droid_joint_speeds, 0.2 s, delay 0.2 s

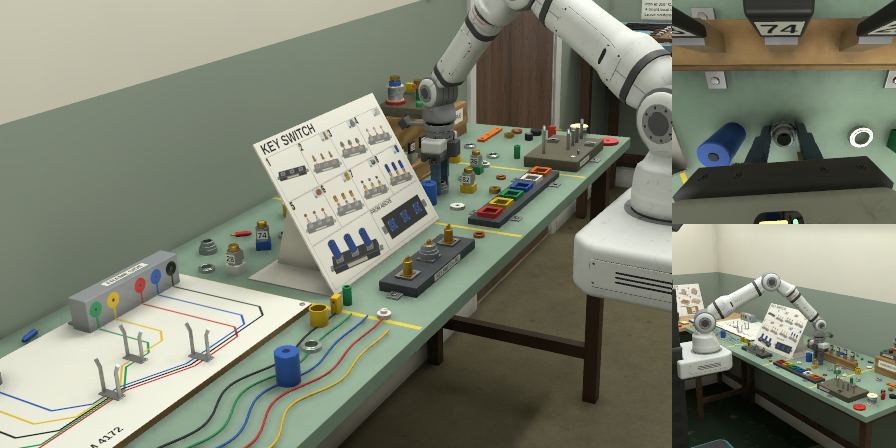R joints 21 55 82 0 43 -30, 645 -224 16, -1 1 -100, 15 -99 -1, 36. Torso joints 518. Base. Camera -341 1507 683, 56 -75 -35, -81 -58 -6

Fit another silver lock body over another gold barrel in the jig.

[-0.02, -0.33, 0.18, 0.00, 0.16, 0.03, 0.75, -0.001, 0.000, 0.000, 0.00]
